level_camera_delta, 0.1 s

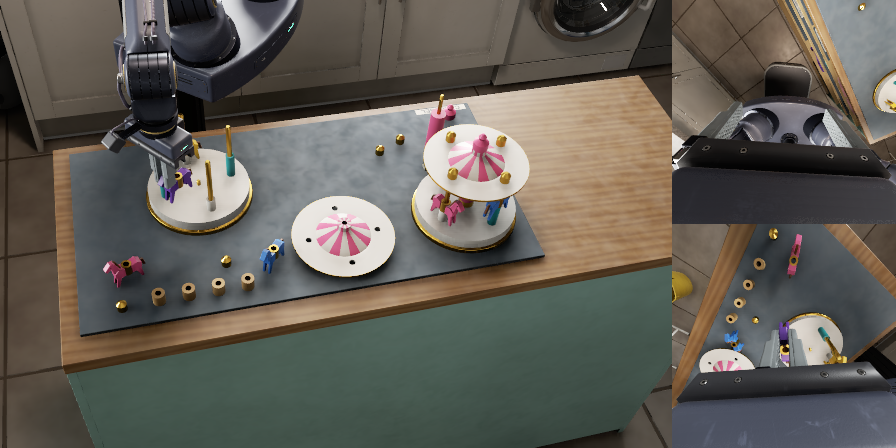R -238 1052 976, 0 100 -1, -81 0 59, 11. L 70 853 1595, 0 100 0, -43 0 -90, 110. Base. Camera 1276, 4 76 64, 100 -6 0

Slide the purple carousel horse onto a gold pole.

R491480539501449499489 L500500500500500500500 B500500500
